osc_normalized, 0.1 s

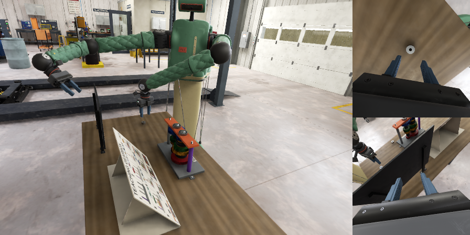R 847 -524 1055, 1 75 -66, 100 -1 0, 49. L 566 -232 838, -2 -2 -100, -83 55 1, 53. Base. Camera 1712 136 1395, -89 -12 -43, -16 99 6

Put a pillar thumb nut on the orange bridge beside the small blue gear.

[-0.005, -0.012, -0.004, -0.005, 0.000, 0.000, 0.10, -0.005, -0.022, -0.047, 0.006, -0.009, -0.005, 0.05, 0.000, 0.000, 0.000]
